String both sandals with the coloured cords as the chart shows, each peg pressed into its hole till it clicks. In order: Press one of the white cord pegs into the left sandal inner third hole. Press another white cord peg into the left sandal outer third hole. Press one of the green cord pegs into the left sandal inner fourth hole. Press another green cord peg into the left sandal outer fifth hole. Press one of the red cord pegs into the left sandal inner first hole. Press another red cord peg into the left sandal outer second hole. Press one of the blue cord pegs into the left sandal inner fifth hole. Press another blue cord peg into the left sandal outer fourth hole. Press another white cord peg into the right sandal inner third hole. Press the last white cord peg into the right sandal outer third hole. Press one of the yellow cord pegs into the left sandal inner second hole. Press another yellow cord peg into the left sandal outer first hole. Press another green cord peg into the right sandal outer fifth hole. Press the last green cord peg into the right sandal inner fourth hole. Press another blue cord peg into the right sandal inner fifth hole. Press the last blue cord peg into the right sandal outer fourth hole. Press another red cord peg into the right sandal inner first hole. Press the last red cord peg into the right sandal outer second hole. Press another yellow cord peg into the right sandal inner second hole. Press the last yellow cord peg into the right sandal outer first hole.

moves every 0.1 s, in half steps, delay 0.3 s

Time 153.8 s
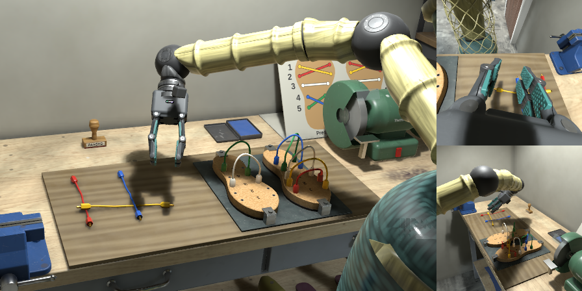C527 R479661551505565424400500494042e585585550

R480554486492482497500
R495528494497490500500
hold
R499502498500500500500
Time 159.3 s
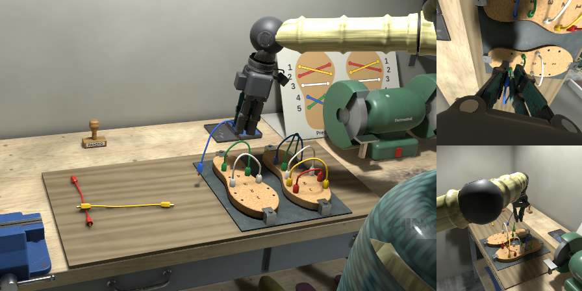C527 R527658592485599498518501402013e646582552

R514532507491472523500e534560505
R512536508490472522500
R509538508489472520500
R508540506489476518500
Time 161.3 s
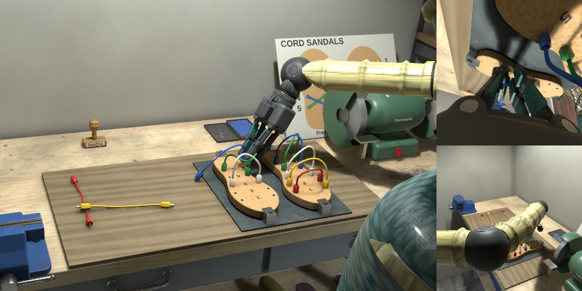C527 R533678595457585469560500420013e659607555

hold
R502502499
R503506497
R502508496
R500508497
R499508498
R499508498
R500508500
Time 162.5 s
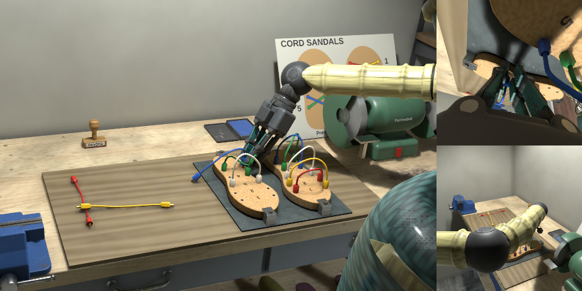C527 R533681595457585468560501420013e660608555

R499512498
R499518498
R499520498
R500522500
hold
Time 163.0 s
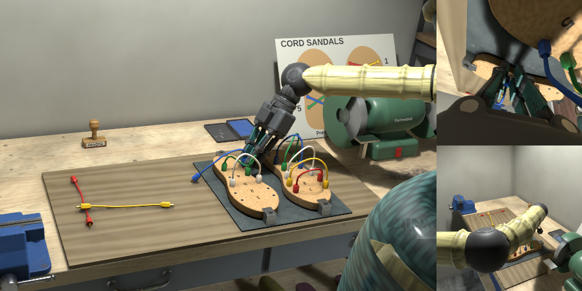C527 R533681595457584468560501420013e660609555

hold
hold
hold
hold
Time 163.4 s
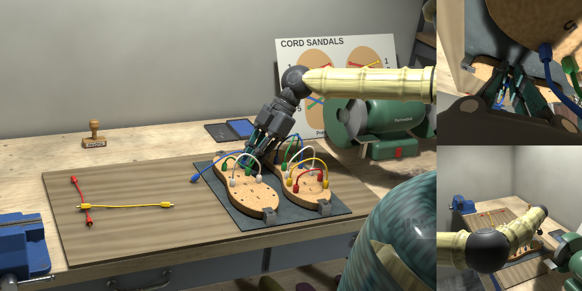C527 R533683595456584468560501420013e659609555

R499508498503500497510
R499504498503500497506
hold
R500496497
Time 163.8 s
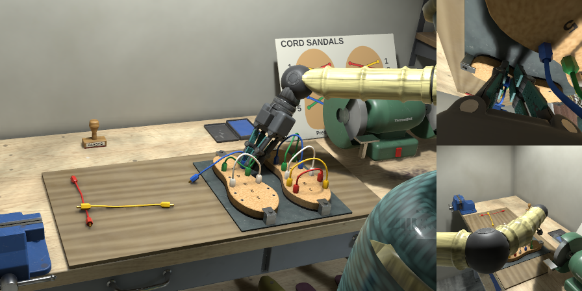C527 R533683595457584468560501420013e659609555

R503488500
R507474505e504498499
R512446508502504496500e513486494
R513420509505510493500
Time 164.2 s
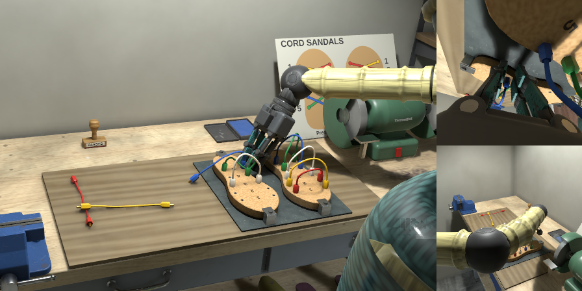C527 R533683595457585469560501420019e659609555

R500406503506516492500
R479410491506520489505
R445438476508522485500e460452503
R415470463508520485504
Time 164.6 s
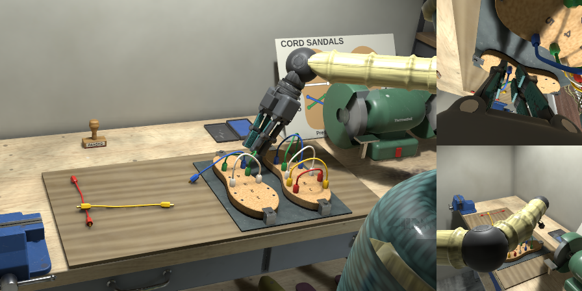C527 R536670597458587473555501417019e662605554

R398498453507520486500
R394512451507522486500
R401530453505522488500e404468509
R414544458505520488500e409482508
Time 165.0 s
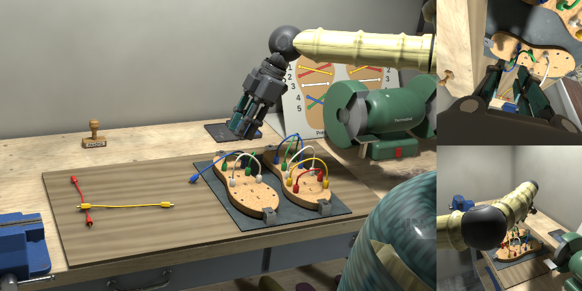C527 R522659592464592485542501409028e655595554

R440546470503514492500
R463538482503510495503
R485520492
R495506497
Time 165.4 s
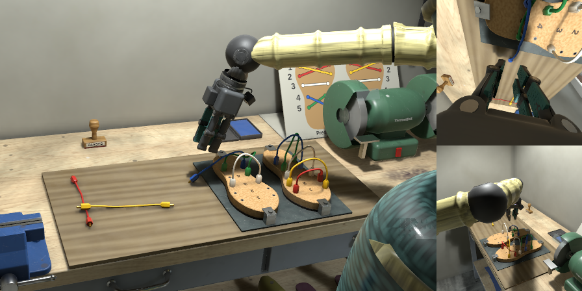C527 R502666582472596493527501404028e634587555

hold
hold
hold
hold
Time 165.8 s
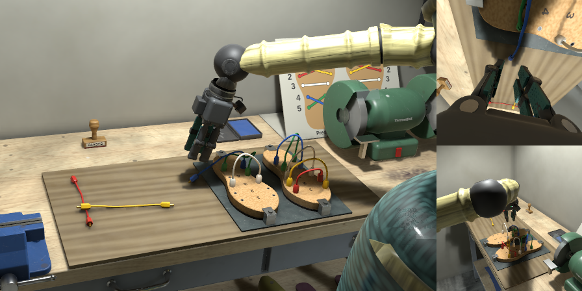C527 R499670581473596495524502403031e627586556

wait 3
R496514498500502500496
R493530498500506500492
R490544498500508500500
R489548499500508500500e484518506
R492544499e487520506
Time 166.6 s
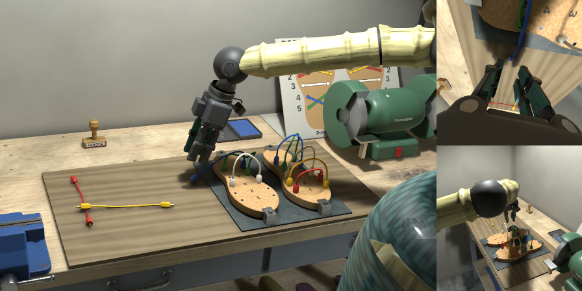C527 R498672581473596495523502403026e627586556

R494536500502502499500e488516505
R496522498
R497514497
R499508498
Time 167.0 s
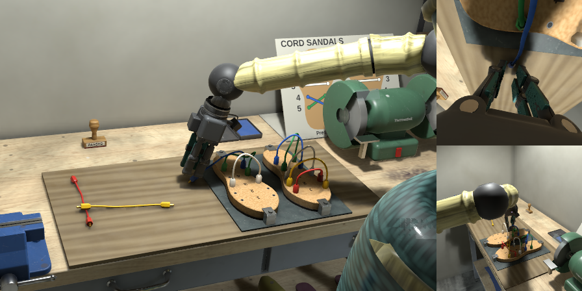C527 R497682581473596497518502402023e624590557

hold
hold
R500498500501500502477
hold
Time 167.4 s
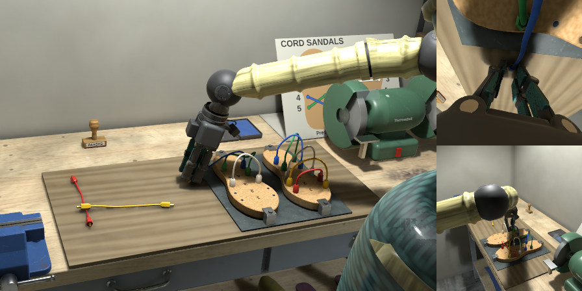C527 R496685581473596497518502402023e622591557

hold
hold
hold
hold
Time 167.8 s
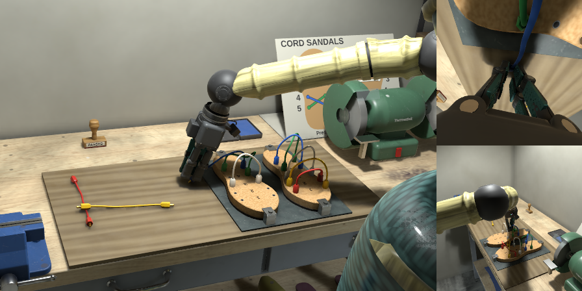C527 R496685581473596498518503402013e623591557

R500488497499500496500
R505476496501498489500
R507460496504496478500
R512448495507494465500
R522452492508494454500e432448479
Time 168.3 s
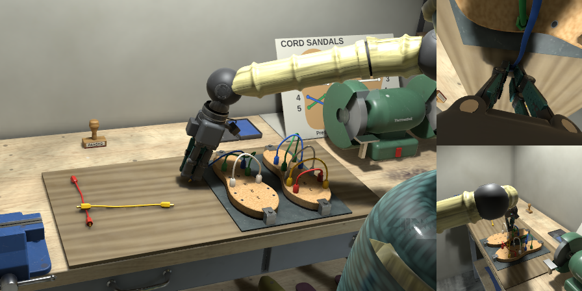C527 R496683581475597497518502402013e622591557

R536466490511492448500
R547486491512492447500
R552496490512494450500
R552508490510494457500
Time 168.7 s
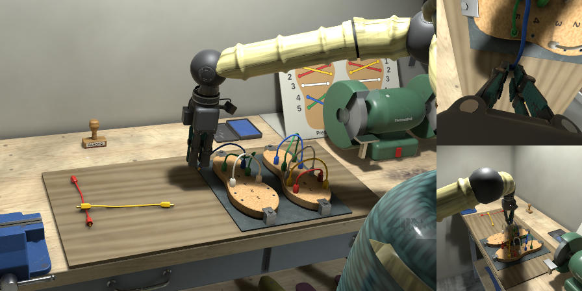C527 R501674580501600502523501403013e613581554

R546512492508494464500e462492490
R530516495504498478500e478500496
R516516497502500490500e489502499
R506508498
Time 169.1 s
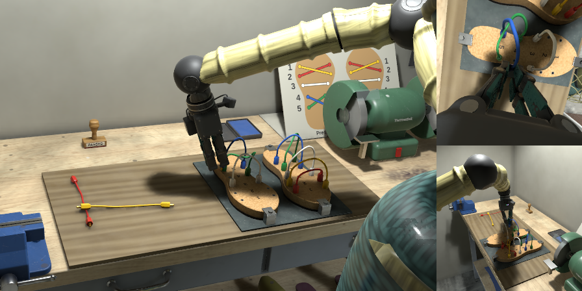C527 R510673578531595510528501404013e601573549

hold
hold
hold
hold
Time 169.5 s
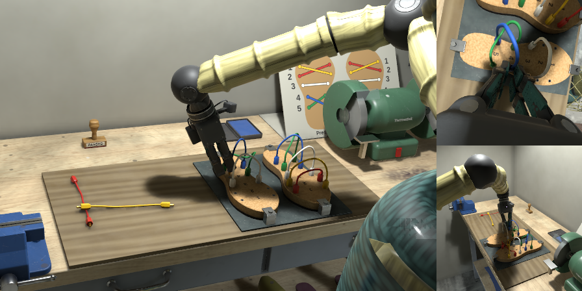C527 R515676577540591512529500404013e598573549

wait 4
R502504499
R503510500
R501510502
R498508501
R499508498
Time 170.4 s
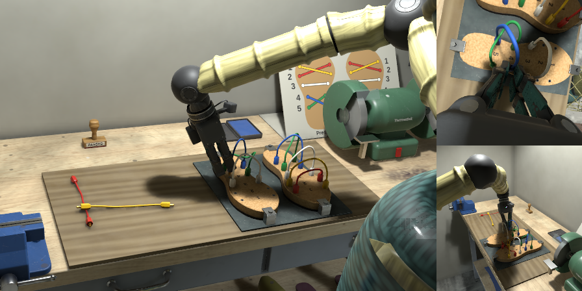C527 R515676577540591512529500404013e598573549

R499508498
R499510498
R500512500500500500500
hold
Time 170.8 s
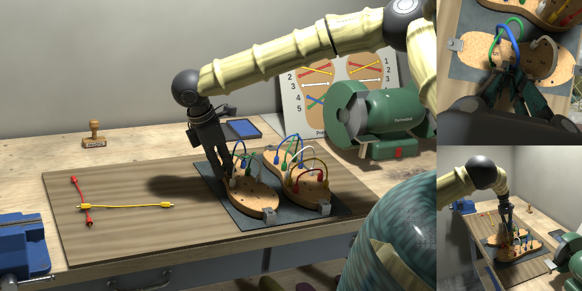C527 R515679577540591512529500404013e597574549

hold
R500512500
R500518500
R500520500
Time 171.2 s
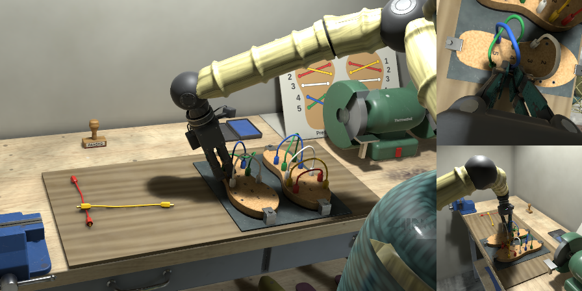C527 R515680577541590513529500404013e596574549

R500520500
R502514499
hold
hold
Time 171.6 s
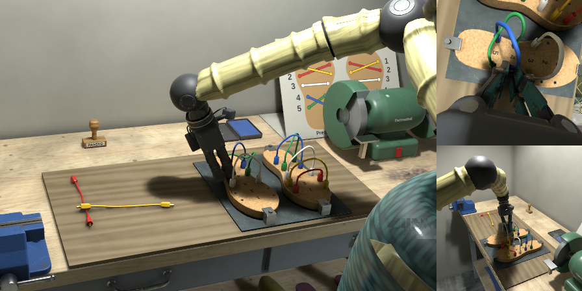C527 R515681577541590513529500404013e596575549

R502508499497500503510
R502504499497500503507e510508505
R500498500e511504504
R499492498e504500502
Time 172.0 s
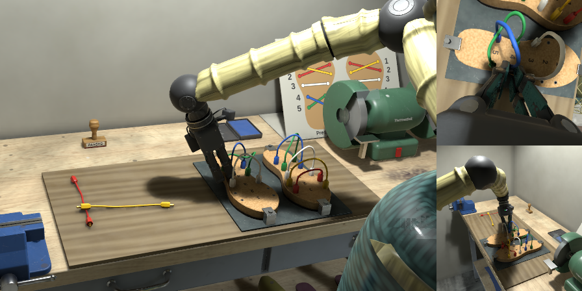C527 R515681577541590513530501404013e595574549

R496484498e502494499
R493474498502498499500e500488494
R486450496502490496500e491474487
R475430493503480492500e482464479
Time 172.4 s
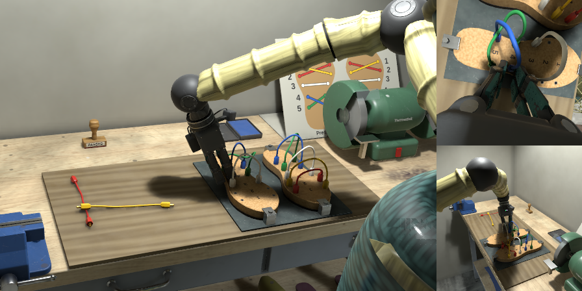C527 R515681577540591512530500404020e597575549

R455424488505468488500e460460472
R439434487508458485504e443464468
R421454489510454484500e427474465
R413476488513452484509e416486464
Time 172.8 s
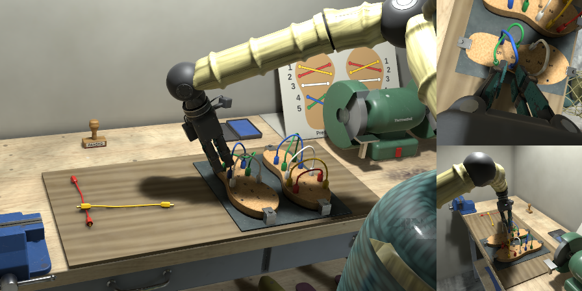C527 R512671577542589517537500407020e595570547

R407492488514452485500e415494463
R404498487515452487506e419500464
R404502487516452488500e425502465
R406504489518452490504e433500465
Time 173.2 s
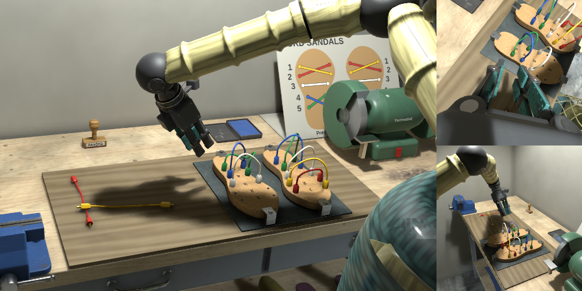C527 R496661574543583537566500425030e580565539

R406504489518452493500e440502467
R406504489519450494500e448502468
R407504490520450496500e455502470
R407504490519450497500e461502473
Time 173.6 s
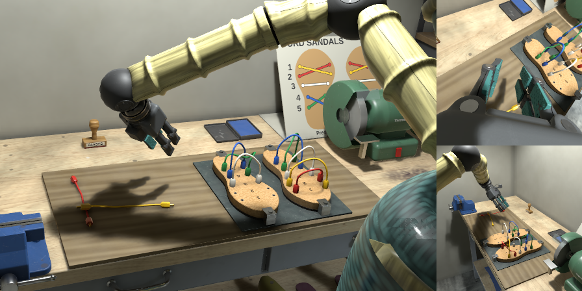C527 R475660572533573559588499452040e563565532

R407504490518450500500e465502478
R410508491520452501500e470506481
R415520494518452503500e474514488
R421536494518450506500e478522496
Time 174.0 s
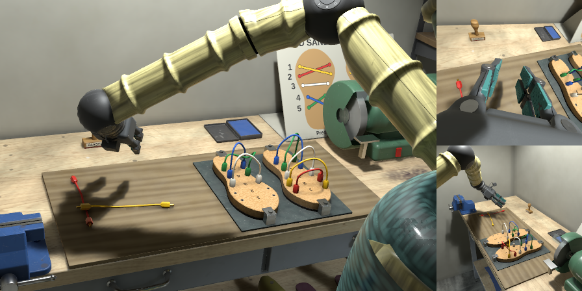C527 R454661570511563577599499487040e552566525

R435556495518452506500e484532506
R451570495517456507500e488540513
R469564498511466506500e493538517
R484548500507478505500
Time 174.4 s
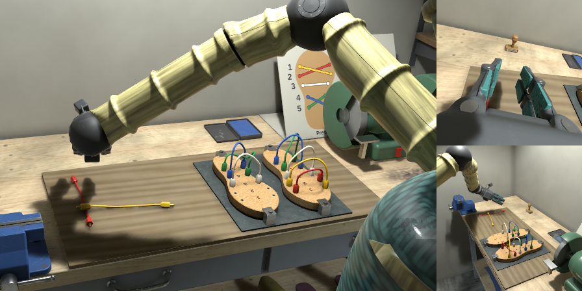C527 R435665569482551584598499522040e546569521

R496524501
R500508500
R500500500498498501500
hold
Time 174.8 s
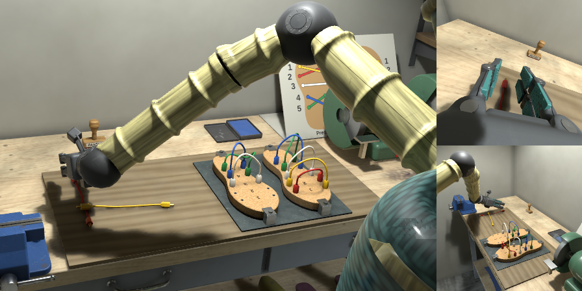C527 R427678568460543581589499545040e543576524

hold
hold
hold
hold
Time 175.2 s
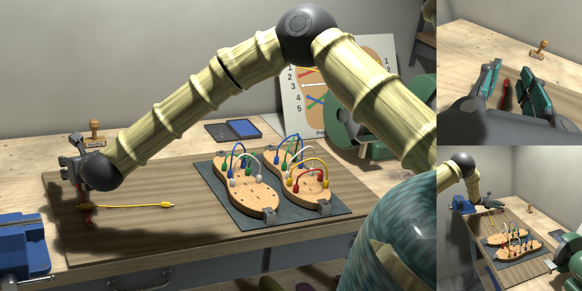C527 R427679568458543580588499547040e543577524

R501500502
hold
hold
hold
hold
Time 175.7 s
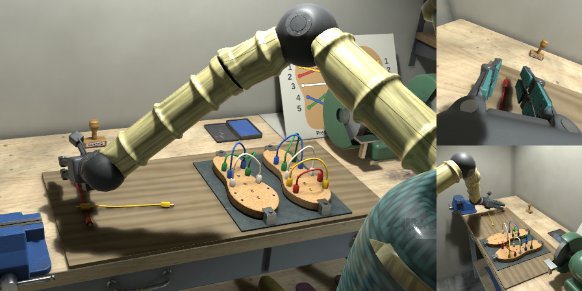C527 R427679568458543580588500547040e543577524

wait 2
R498510501500500500490
R498522504500502500485
R498530510
R498530513e492528507
R498524510e497524508
R499514508
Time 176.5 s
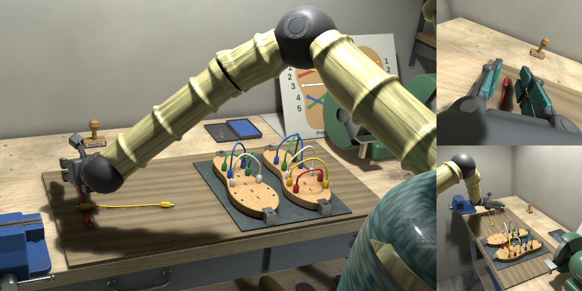C527 R427681569458543580589500546028e542579524

hold
R500506503
hold
R500506503500500500490
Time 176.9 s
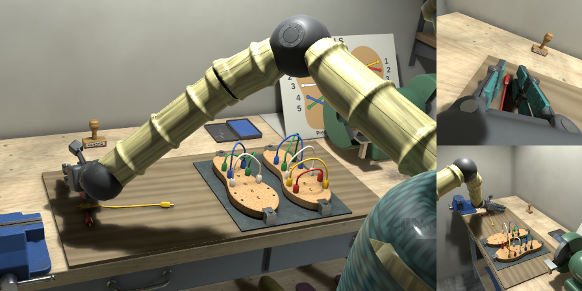C527 R427686571459543580589500546025e541583525

R500506503500500500490
R500506503500500500490
R500506500500500500484
hold
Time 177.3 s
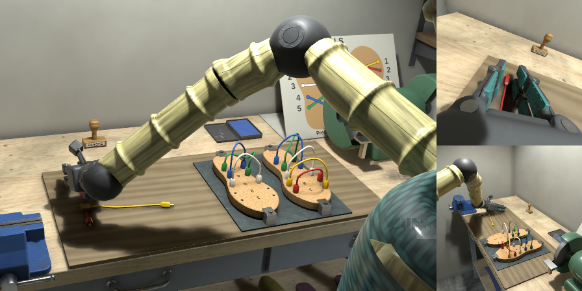C527 R427686571459542581589499546022e541583525

hold
hold
hold
hold
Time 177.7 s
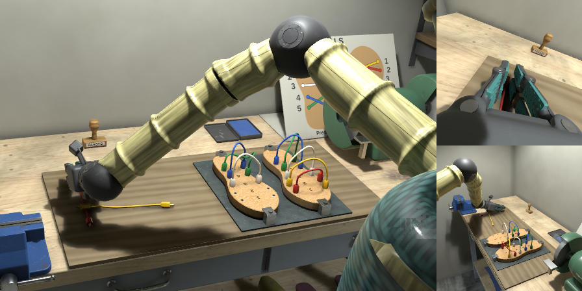C527 R427686571458542581589499546013e541583525

hold
R503490500
R504472499496502498500
R507434499492510497500e516454491
R509402498488518495500e522438486
R510384496482524492500e522434483
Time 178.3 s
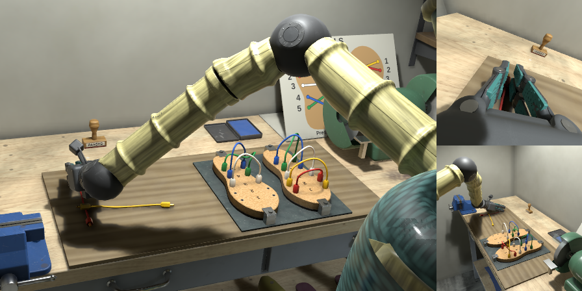C527 R427685571459542581589499546013e541582525

R510380496478528490500e521440482
R514380498477530491500e521448485
R521384497476530494500e525456489
R543396495475530495500e534456497
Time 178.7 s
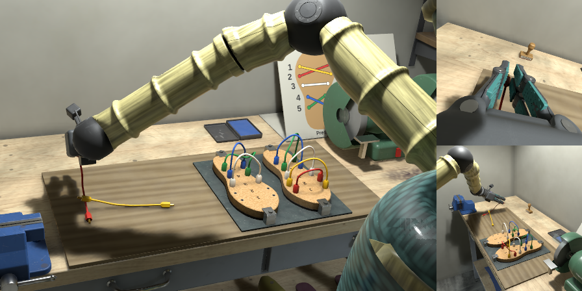C527 R429664571472553580594500533013e546571523

R567414492473532497500e546458505
R590444491473532497500e560464517
R606476488472532498500e570472526
R613498487473532499500e578480533
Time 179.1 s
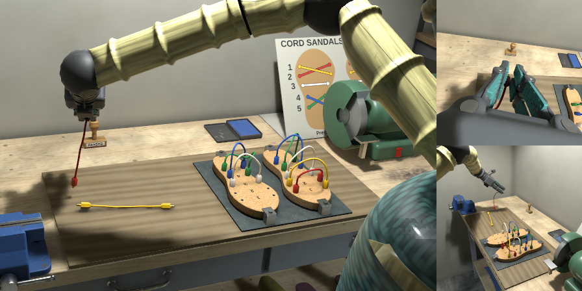C527 R437640570492568573599500511013e552560521

R616508487474532501500e584486536
R619514487473532502500e588492538
R620516486471532504500e596496538
R620514486473532505500e604500537
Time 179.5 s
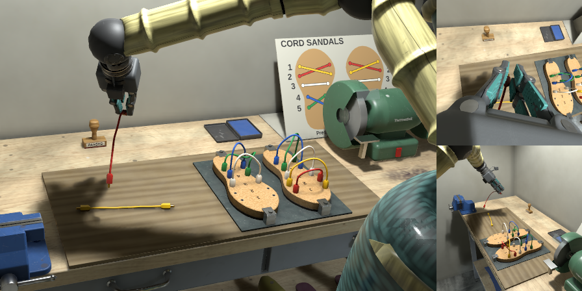C527 R460636567507581559599500488013e567553526

R621514488474534507500e611504536
R621516488474532509500e617508534
R623518486475532511500e625512532
R622518485475532511500e630520528
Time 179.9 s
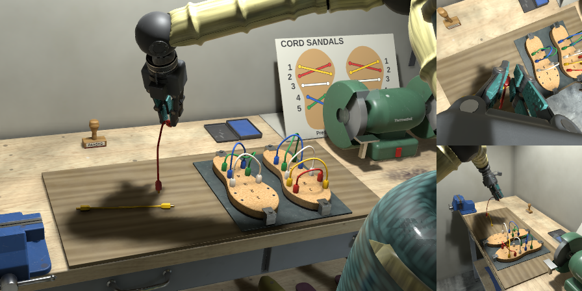C527 R485639564514591540594500466013e589551534

R620518486476530512500e635526521
R620520486478530514500e642532515
R619524484478530514500e643540509
R604536486482528513500e628548508
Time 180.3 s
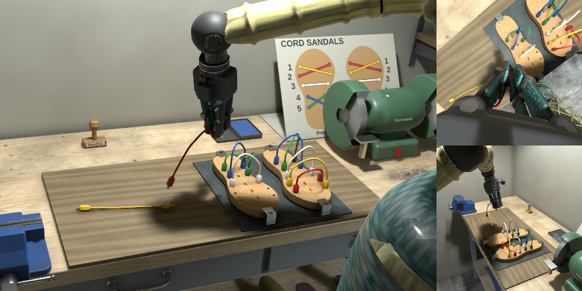C527 R512643561512597520583501445013e616554541

R585550488485526513500
R554556493486526512500
R529550496489528509500
R516538500491532511500
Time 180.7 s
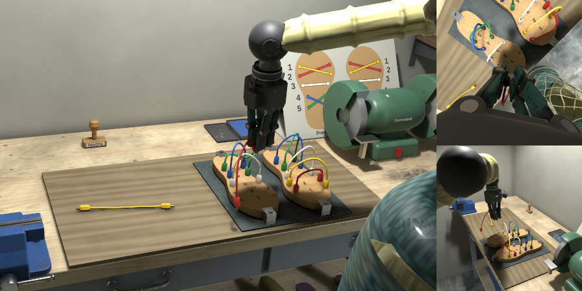C527 R536650558504600505570501428013e646562543

R511526501492534512500
R513520502493534514500e541532499
R512518505495534515500
R514516504495534515500
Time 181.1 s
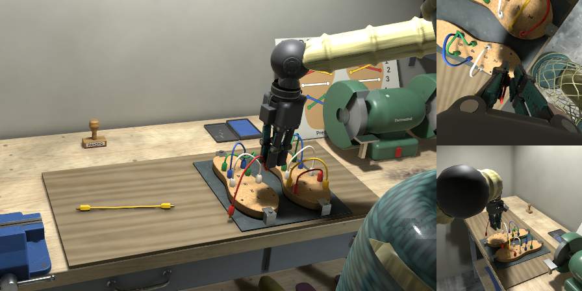C527 R541659558497600498555500416013e658570544

R515516503495534515500
R515516503496534514500
R515516503497536515500
R514518501497536515500e549532489
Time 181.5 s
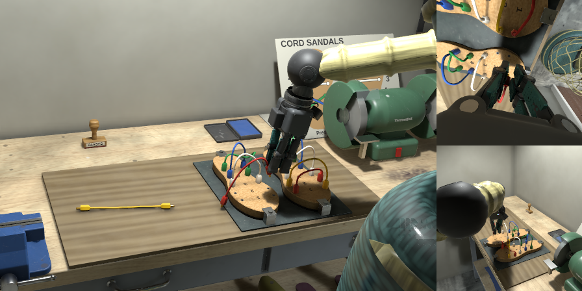C527 R545663559485599495531500405013e668576543

R513518500500534516500e546534489
R510518499500534516500e541530489
R509518498502534514500e541528489
R509524498503532513500e532526491
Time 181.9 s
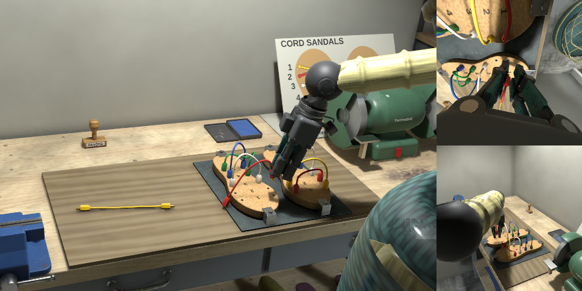C527 R548668559472596500501500400013e678582541

R509530498503528513500e528524492
R507526499502518509500
R504520499501510504500
R502512499
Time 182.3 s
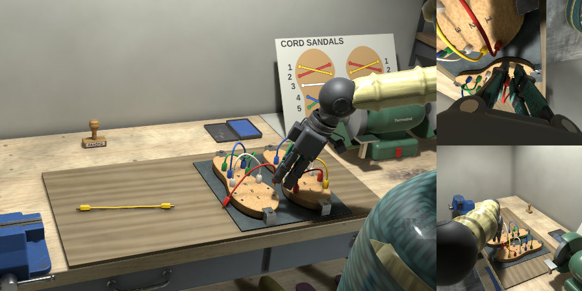C527 R550673559463592510476500403013e686588539

hold
R500500497500500500500
R499498498
hold
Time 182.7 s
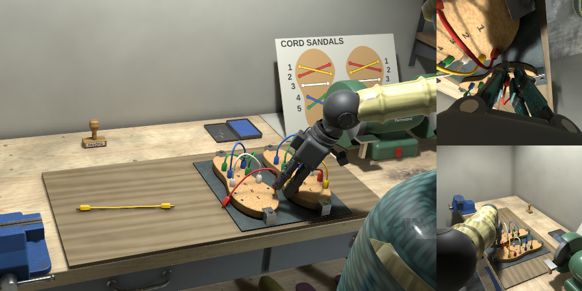C527 R551677559460591513469500405013e688591538

hold
hold
hold
hold
